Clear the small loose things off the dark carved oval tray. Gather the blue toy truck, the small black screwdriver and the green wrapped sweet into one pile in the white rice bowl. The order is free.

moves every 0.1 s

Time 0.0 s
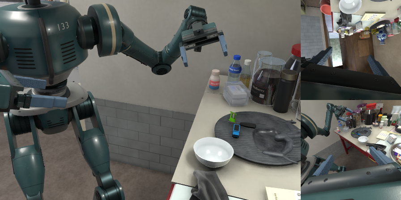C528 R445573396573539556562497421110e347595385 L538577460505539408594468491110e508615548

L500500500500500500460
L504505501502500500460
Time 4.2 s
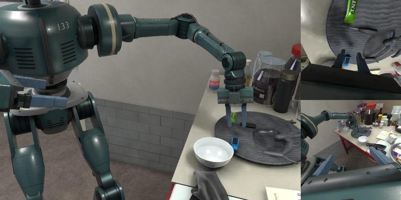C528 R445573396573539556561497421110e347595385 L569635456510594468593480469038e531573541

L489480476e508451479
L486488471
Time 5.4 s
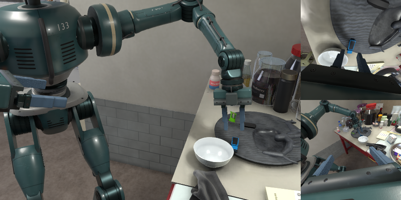C528 R445573396573539556561497421110e347595385 L563631444509594468593481469038e534552527

L502519493
L502523492
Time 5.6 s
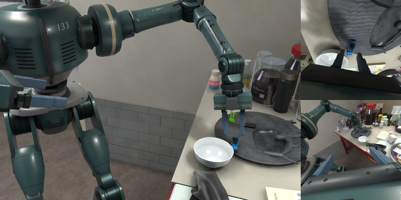C528 R445573396573539556561497421110e347595385 L563635442509594468593481469038e535552523

L502521493
L502515495
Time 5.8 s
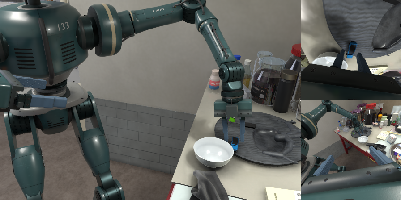C528 R445573396573539556561497421110e347595385 L564640440509594468593481469038e535552519

L501509497
hold
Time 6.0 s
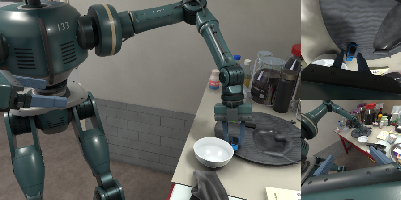C528 R445573396573539556561497421110e347595385 L564642440509594468593481469038e536552517

hold
L500500500500500500478
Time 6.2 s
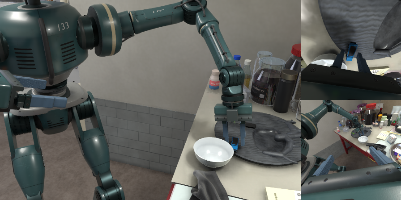C528 R445573396573539556561497421110e347595385 L564642440509594468593481469038e536552517

hold
hold
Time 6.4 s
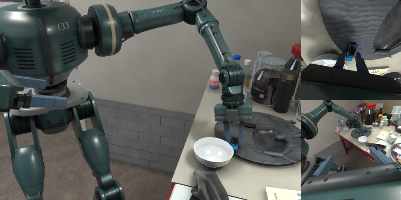C528 R445573396573539556561497421110e347595385 L564642439509594468593481469026e536552517

hold
hold
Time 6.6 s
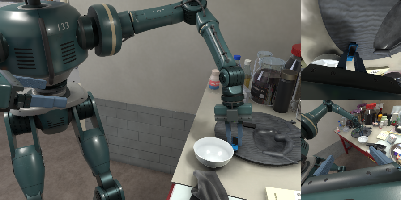C528 R445573396573539556561497421110e347595385 L564642439509594468593481469021e536552517

hold
hold
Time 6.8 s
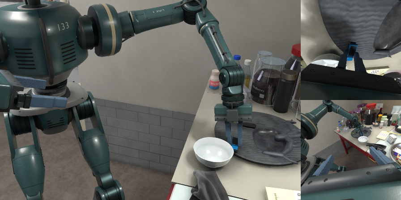C528 R445573396573539556561497421110e347595385 L564642439509594468593481469021e536552517

L500500500500500500490
hold
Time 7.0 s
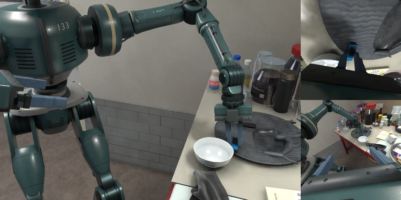C528 R445573396573539556561497421110e347595385 L564642439509594468593481469021e536552517

hold
hold
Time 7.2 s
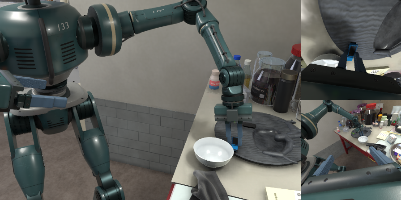C528 R445573396573539556561497421110e347595385 L564642439509594468593481469021e536552517

hold
L501494501
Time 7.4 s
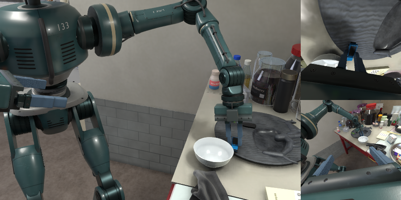C528 R445573396573539556562497421110e347595385 L564642440509594468593481469021e536552517

L502487502
L503478502
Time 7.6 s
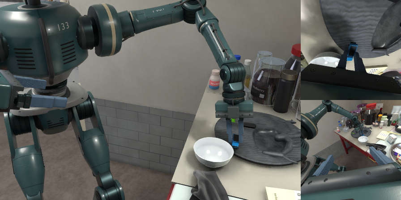C528 R445573396573539556562497421110e347595385 L565638440509594468593481469021e535552519

L502472501500501500500
L498471498500504500500
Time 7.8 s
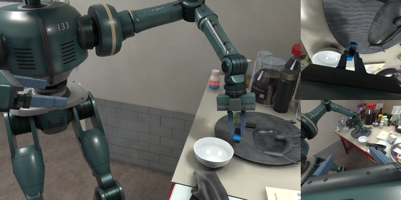C528 R445573396573539556562497421110e347595385 L565632440509594468593481468021e535551522

L491473495500507500500
L482482489500511500500
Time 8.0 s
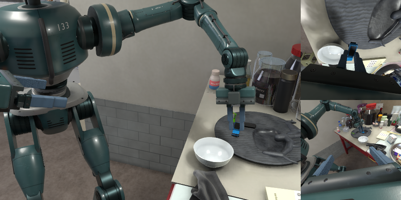C528 R445573396573539556562497421110e347595385 L562626439507594467590481462021e534550523

L474492484500515500500
L471500482500517500500
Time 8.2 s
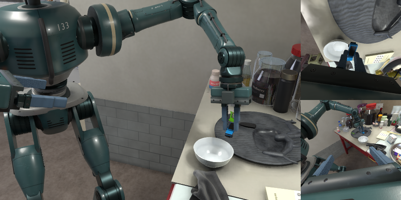C528 R445573396573539556562497421110e347595385 L556625435503594467585481451021e534548522

L471502482500517500500
L474506484500515500500
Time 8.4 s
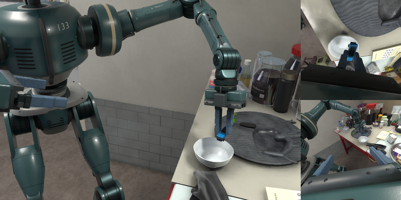C528 R445573396573539556562497421110e347595385 L550626431499594467578481441021e534547518

L479508487500513500500
L486508491500508500500
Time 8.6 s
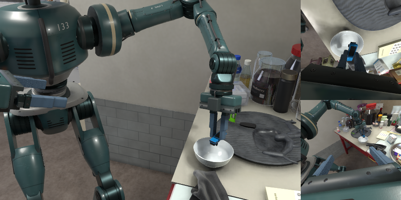C528 R445573396573539556561497421110e347595385 L546628429496595468573481434021e534547515

L492506495500504500500
L496503498
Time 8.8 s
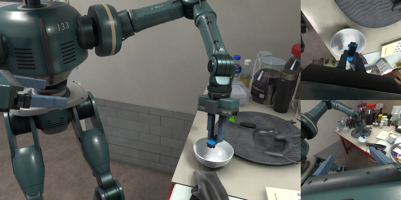C528 R445573396573539556561497421110e347595385 L544629428495595468571481433021e535546513

hold
hold
hold
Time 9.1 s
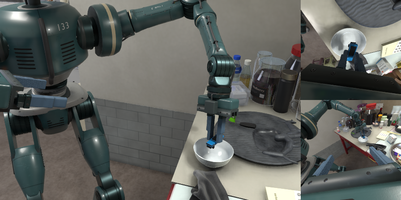C528 R445573396573539556561497421110e347595385 L544629428495594468571481433021e535546513

L500506501
L500513502
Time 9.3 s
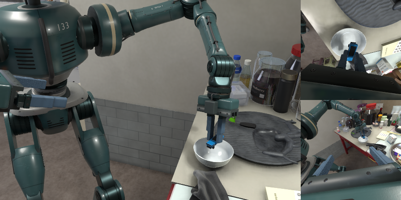C528 R445573396573539556561497421110e347595385 L544630428495594468571481433021e535547513

L500521502
L500526502
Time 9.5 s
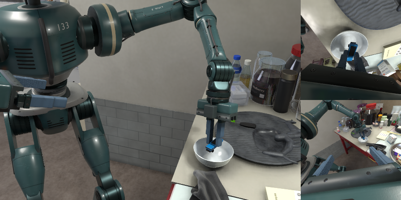C528 R445573396573539556561497421110e347595385 L544635428495595468571481433021e535548512

L500523501
L500518500
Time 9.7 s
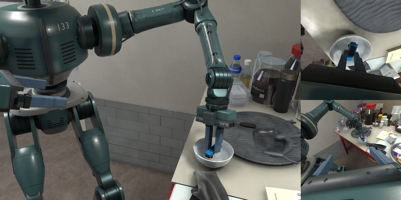C528 R445573396573539556561497421110e347595385 L544640429495595468571481433021e535549510

L500513500
L500510500500500500513
